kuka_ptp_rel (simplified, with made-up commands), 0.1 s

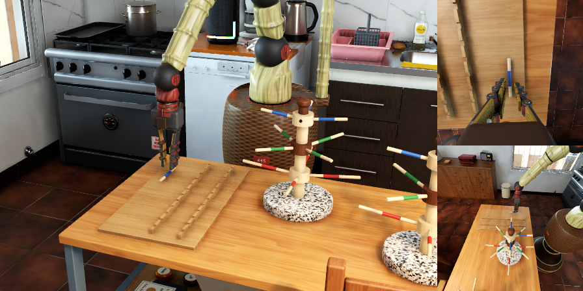R joints 28 14 40 90 0 36 -21, 511 -254 56, 0 -1 -100, -12 -99 1, 20. Torso joints 177. Base. Camera 2093 287 795, -90 -21 -38, -23 97 0

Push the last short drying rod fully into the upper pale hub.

PTP_REL {A1 -0.01, A2 0.49, A3 0.24, A4 -0.23, A5 0.01, A6 -0.50, A7 0.01}
